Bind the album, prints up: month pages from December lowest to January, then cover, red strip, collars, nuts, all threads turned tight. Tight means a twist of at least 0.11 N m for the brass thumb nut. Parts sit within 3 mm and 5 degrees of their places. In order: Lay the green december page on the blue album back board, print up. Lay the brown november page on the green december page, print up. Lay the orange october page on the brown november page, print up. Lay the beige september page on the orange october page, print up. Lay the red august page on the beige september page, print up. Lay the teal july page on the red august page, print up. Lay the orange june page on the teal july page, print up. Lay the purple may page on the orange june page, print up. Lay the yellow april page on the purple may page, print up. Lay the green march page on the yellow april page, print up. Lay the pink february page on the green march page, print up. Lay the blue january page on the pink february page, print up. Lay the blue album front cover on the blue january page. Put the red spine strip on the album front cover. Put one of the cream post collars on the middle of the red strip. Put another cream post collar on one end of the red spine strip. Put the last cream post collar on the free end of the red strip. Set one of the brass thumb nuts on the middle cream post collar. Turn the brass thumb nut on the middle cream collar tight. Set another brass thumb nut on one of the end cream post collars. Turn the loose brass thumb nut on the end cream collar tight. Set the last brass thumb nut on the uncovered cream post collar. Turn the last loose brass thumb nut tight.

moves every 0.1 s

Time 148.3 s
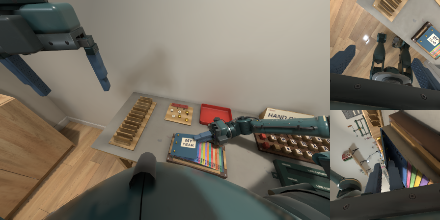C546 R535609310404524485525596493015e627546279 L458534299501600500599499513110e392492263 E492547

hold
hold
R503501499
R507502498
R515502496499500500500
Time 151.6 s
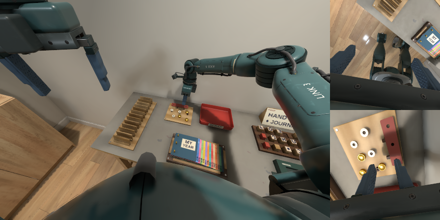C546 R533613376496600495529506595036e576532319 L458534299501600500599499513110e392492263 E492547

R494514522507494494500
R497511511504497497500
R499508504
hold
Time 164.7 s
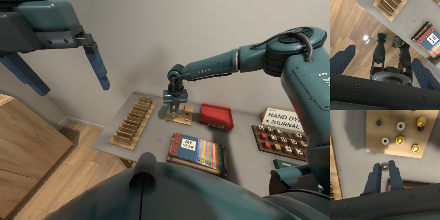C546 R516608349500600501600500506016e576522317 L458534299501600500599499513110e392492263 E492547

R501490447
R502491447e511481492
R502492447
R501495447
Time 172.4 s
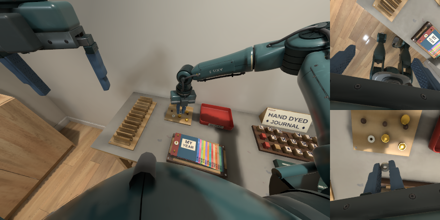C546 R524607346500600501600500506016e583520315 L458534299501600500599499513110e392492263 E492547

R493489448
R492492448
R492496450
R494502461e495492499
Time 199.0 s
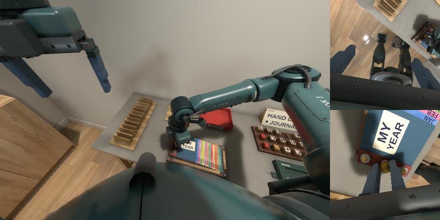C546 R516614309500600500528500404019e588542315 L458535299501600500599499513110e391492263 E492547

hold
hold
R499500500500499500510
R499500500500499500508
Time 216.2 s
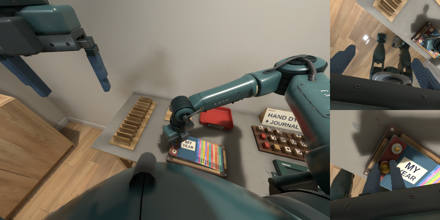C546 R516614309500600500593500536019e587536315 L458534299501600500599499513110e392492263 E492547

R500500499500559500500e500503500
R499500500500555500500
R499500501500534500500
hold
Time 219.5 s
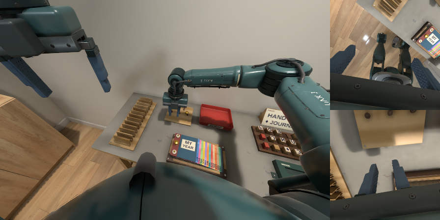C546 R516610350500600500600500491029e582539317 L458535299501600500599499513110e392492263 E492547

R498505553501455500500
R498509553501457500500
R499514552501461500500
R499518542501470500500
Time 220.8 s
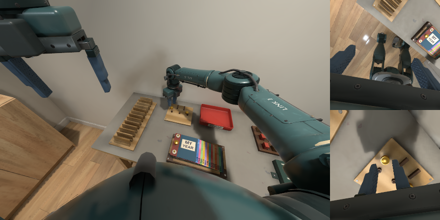C546 R515621378500600500579500562029e559549320 L458535299501600500599499513110e392492263 E492547

R500507500
R501511500
R501513500
R500514499
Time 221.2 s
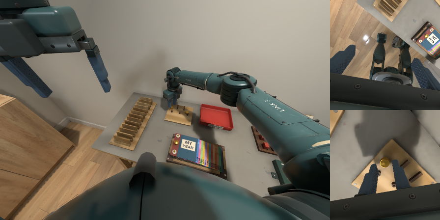C546 R516625379500600500579500562029e558551320 L458535299501600500599499513110e392492263 E492547

R499512499
R500509500
R500506500
R500503500
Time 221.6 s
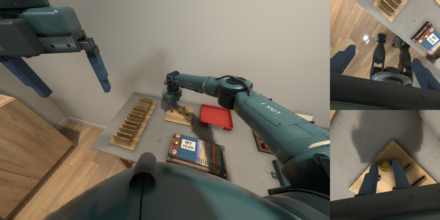C546 R516629378500600500579500562029e557553319 L458535299501600500599499513110e392492263 E492547

hold
hold
R500500500500500500484
hold
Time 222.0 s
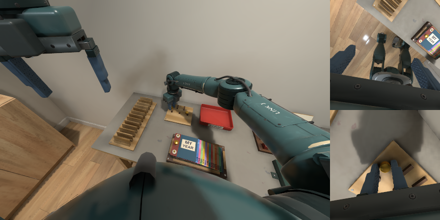C546 R516629378500600500579500562020e557553319 L458535299501600500599499513110e392492263 E492547

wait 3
R500500500500500500492
hold
hold
R500495500500499500500
R500489499500497500500
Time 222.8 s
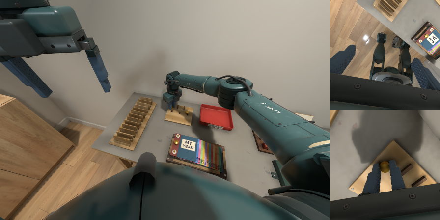C546 R516628378500600500578500563019e557553319 L458535299501600500599499513110e392492263 E492547

R500478494500489500500
R500471487500478500500
R501467480500465500500
R502469474499455500500
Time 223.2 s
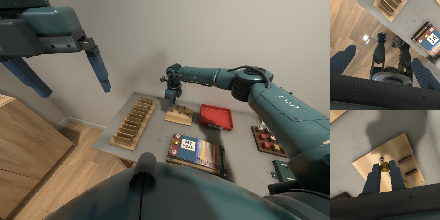C546 R516615372500600501547499588019e566546320 L458535299501600500599499513110e392492263 E492547

R502477472499449500500
R501486471499448500500
R501492472499448499500e517490497
R501494472500448499500
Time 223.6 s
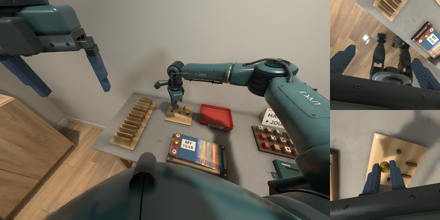C546 R516608359500600500471500596019e576540319 L458534299501600500599499513110e392492263 E492547

R501495472500448500500
R501495472499447500500
R501495473499448500500
R501495473499448500500
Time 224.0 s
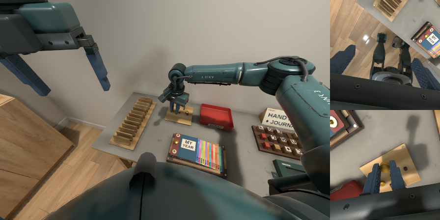C546 R516606347500600500412500547019e583538317 L458534299501600500599499513110e392492263 E492547

R501494472500448500500
R501494472500448500500e508492497
R501495472500448499500
R501496471500447499500
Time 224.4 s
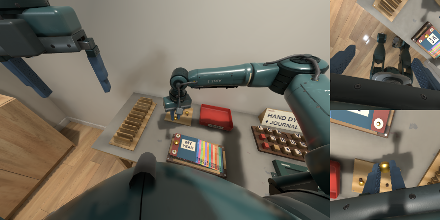C546 R517605335500600501404500471019e587536316 L458535299501600500599499513110e392492263 E492547

R501499468499449500500
R501501467499451500500
R501505471500459500500
R501508478500469500500
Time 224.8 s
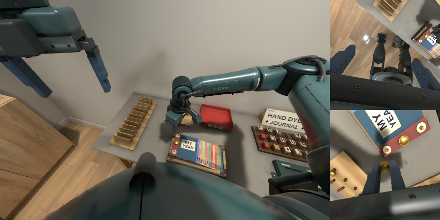C546 R517606322500600501443500418019e590536314 L458535299501600500599499513110e392492263 E492547

R501508487499483500500
R500506495499494500500
R500504499
hold
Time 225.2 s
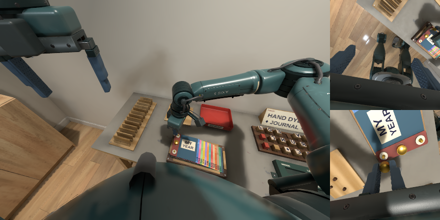C546 R517608320500600500452500412019e590538314 L458535299501600500599499513110e392492263 E492547

hold
hold
R502502500500496500500
R503505499501491500500
R504508498500488500500
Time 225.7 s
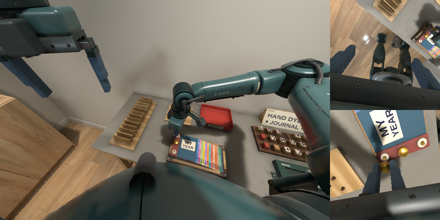C546 R518609320500600500457500410019e590538314 L458535299501600500599499513110e392492263 E492547

R505509498500487500500
R504508499500491500500
R501506499
R500505500
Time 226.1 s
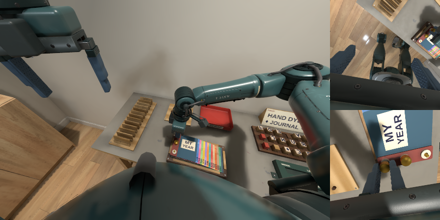C546 R519613319500600500469500405019e591540314 L458535299501600500599499513110e392492263 E492547

R500503500
R500502500
hold
hold
R500501500500525500500e500499500
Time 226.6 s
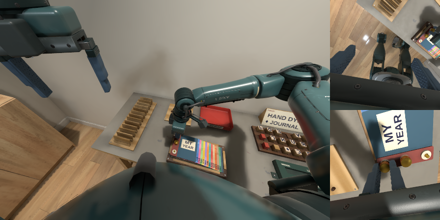C546 R519613319500600500469500405019e591540314 L458535299501600500599499513110e392492263 E492547

R500501500500550500500
R500501500500559500500
R500501500500559500500
R500501500500560500500
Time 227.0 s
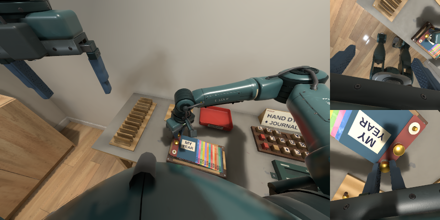C546 R519614319500600500410500457019e592543313 L458536299501600500599499513110e391492263 E492547

R500501500500560500500e499504500
R500501500500561500500
R500501500500560500500
R500501500500560500500
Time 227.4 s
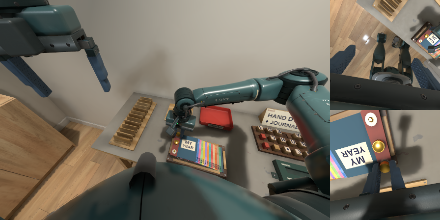C546 R519613319500600500410500543019e592544313 L458535299501600500599499513110e392492263 E492547

R500501500500560500500
R499501500500561500500e502505499
R499501500500561501500
R499501500500560501500
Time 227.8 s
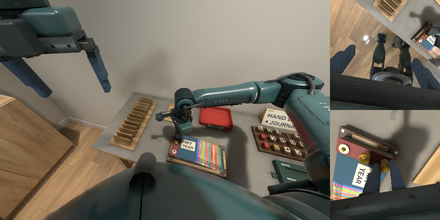C546 R519614319500600500478500598019e593547312 L458535299501600500599499513110e392492263 E492547

R499501500500559500500e502506499
R499501500500560500500
R499501500500561500500
R499501500500560501500
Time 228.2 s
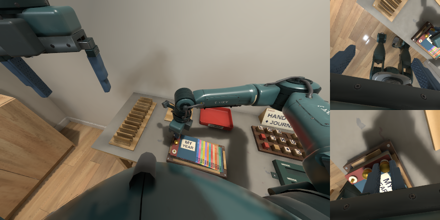C546 R519613319500600500562500578019e593550312 L458535299501600500599499513110e392492263 E492547

R499501500500560501500e500504499
R499501500500560500500
R499501500499560500500
R499501500500561500500
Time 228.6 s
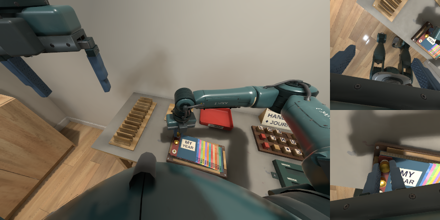C546 R519613319500600500600500500019e593552311 L458535299501600500599499513110e392492263 E492547

R499501500500561500500
R499501500500560501500
R499501500500560501500e500506498
R499501500500560500500
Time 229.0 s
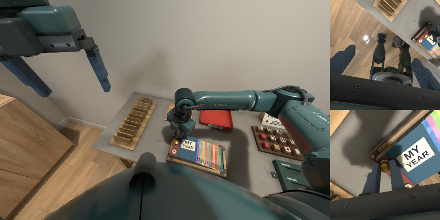C546 R519613319500600501562500421019e593556310 L458535299501600500599499513110e392492263 E492547

R499501500499556500500
R499501500499535500500
R499501500500513500500
hold
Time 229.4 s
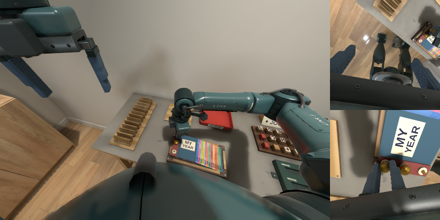C546 R519614319501600500512500401019e593558310 L458535299501600500599499513110e392492263 E492547

hold
R499501500500499501510
R499501500500499501508
hold
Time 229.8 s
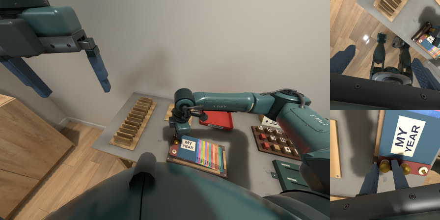C546 R519614319500600500512500401027e593558310 L458535299501600500599499513110e392492263 E492547

hold
R500500500500496500500
R501500500500475500500
R501500500500452500500
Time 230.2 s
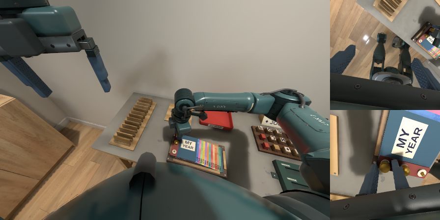C546 R519614319500600500527500404027e593558310 L458535299501600500599499513110e392492263 E492547

R500499500500442500500
R500500500500441500500e499490503
R500500500501440500500
R500500500501440500500
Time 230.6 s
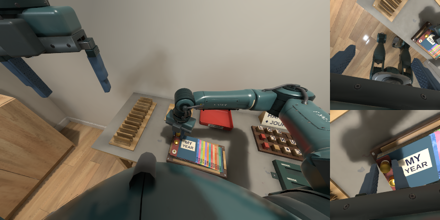C546 R519614319500600500592500460027e593554311 L458535299501600500599499513110e392492263 E492547

R500500500500439500500
R500500500500439500500
R500500500500440500500e500491502
R500500500500440500500
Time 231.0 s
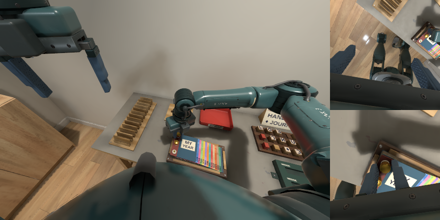C546 R519614319500600500588500547027e593551311 L458535299501600500599499513110e392492263 E492547

R500500501500440500500
R500500500500440500500
R500500500500440500500
R500500500500440500500e499491502
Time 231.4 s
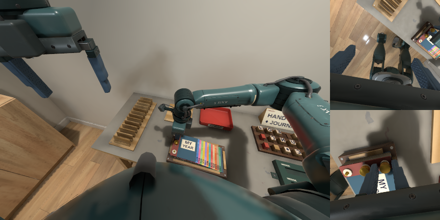C546 R519614319500600500518500598027e593549312 L458535299501600500599499513110e392492263 E492547

R500500500500440500500
R500500500500440500500
R500500500500440500500
R501500500500440500500
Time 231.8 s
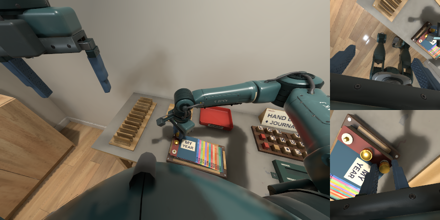C546 R519614319500600500434500575027e592546313 L458535299501600500599499513110e392492263 E492547

R500500500500440500500
R500499500500440500500e500493501
R500500500500440500500
R500500500500439500500
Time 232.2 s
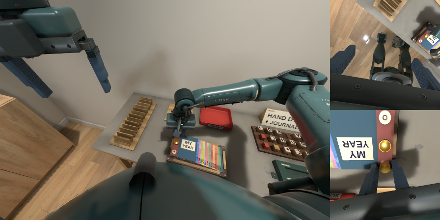C546 R519614319500600500400500495027e592543313 L458535299501600500599499513110e392492263 E492547

R500500500500440500500
R500500500500440500500e499492501
R500500500500440500500
R500500501500444500486
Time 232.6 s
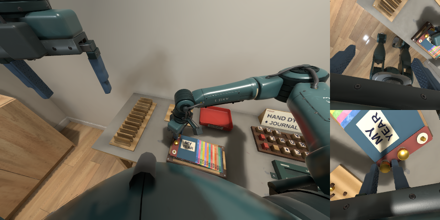C546 R519615319500600500441500419027e591541313 L458536299501600500599499513110e391492263 E492547

R500500500500464500500
R500500500
hold
R500500500500504500500
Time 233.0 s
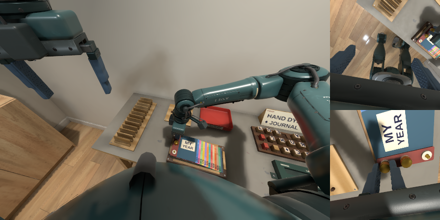C546 R519615319500600500469500405019e591541314 L458536299501600500599499513110e391493263 E492547

R500500500500525499492
R500500500500547499500
R500500500500558500500e500502500
R500500500500560500500
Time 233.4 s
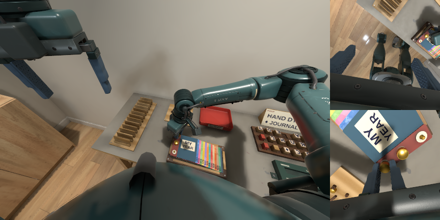C546 R519614319500600500422500438019e591541314 L458535299501600500599499513110e391492263 E492547

R500500500500560500500
R500500500500560500500
R500500500500560500500
R500500500500560500500
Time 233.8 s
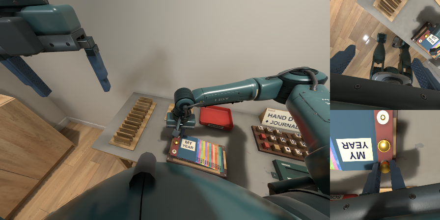C546 R519614319500600500402500522019e592543313 L458535299501600500599499513110e392492263 E492547

R500500500500561500500
R500500500500561500500e501504499
R499500500500560500500
R499500500500560500500
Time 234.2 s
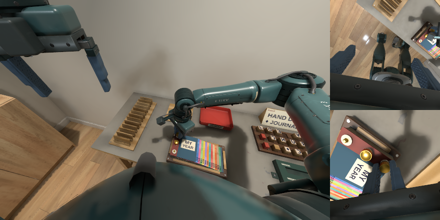C546 R519614319500600500457500590019e592546313 L458535299501600500599499513110e392492263 E492547

R499500500500560500500
R500500500500560500500
R500500500500560500500e501503499
R499500500500560500500
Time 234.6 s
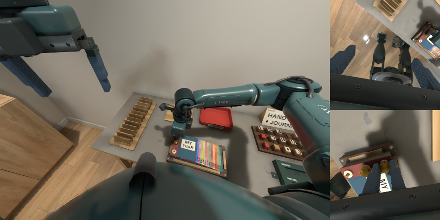C546 R519614319500600500544500590019e593549312 L458535299501600500599499513110e392492263 E492547

R499500500500560500500
R499500500500561500500
R500500500500560500500
R500500500500560500500
